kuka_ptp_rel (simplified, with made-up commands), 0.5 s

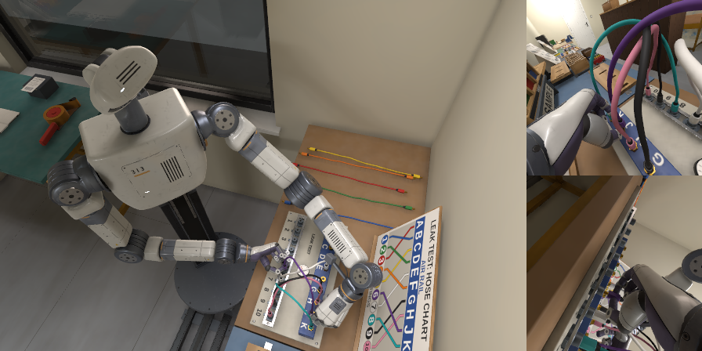R joints 7 -2 -60 84 7 -10 -82, 415 242 48, 90 36 -26, -37 93 1, 1, tips 18 35 106, 19 57 107, 7 45 62, -11 43 55, -22 42 50. L joints 41 28 -23 55 83 -87 -59, 587 242 81, -26 -24 -94, -44 89 -11, 9, tips 15 -30 124, 15 -63 126, 6 -44 72, -10 -39 65, -22 -40 59. Torso joints 848. Base. Camera 808 52 1203, -55 21 -81, 46 89 -8

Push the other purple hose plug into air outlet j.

R: GRIP(0.0)
L: PTP_REL {A1 0.01, A2 -0.33, A3 -0.54, A4 -0.23, A5 -0.10, A6 -0.83, A7 0.77}
L: GRIP(10.8)
L: SET_middle({middle_x 0.0, middle_y 0.9, middle_z 1.0})
L: SET_ring({ring_x 0.0, ring_y -1.0, ring_z 0.7})
L: SET_little({little_x 0.9, little_y 1.0, little_z 0.9})
